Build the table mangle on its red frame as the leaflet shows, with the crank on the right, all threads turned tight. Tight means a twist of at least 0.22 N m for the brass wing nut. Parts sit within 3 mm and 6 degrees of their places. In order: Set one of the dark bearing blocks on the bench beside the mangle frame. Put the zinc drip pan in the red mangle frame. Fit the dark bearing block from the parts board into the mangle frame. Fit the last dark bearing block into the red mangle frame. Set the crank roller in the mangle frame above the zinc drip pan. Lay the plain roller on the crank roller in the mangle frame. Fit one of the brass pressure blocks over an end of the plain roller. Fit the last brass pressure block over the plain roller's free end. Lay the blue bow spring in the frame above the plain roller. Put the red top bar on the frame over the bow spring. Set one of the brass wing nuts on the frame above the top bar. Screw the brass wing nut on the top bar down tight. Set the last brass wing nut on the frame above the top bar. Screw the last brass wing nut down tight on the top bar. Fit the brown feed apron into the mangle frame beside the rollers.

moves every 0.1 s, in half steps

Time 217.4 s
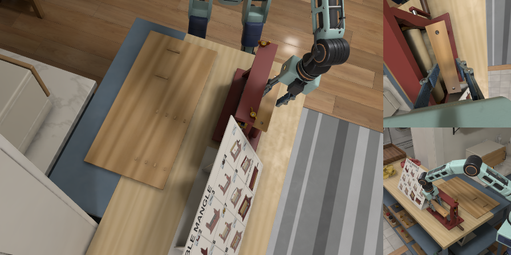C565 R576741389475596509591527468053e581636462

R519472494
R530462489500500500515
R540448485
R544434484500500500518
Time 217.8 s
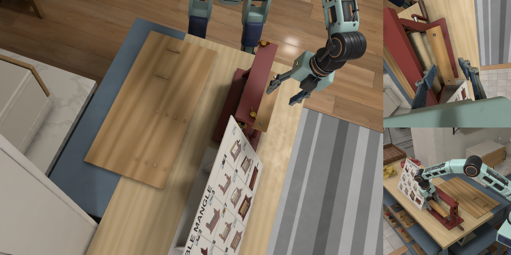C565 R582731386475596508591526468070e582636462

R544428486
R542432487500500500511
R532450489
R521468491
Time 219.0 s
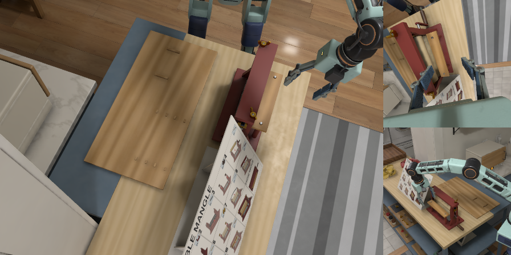C565 R591717383475596508591526468085e585638462

done
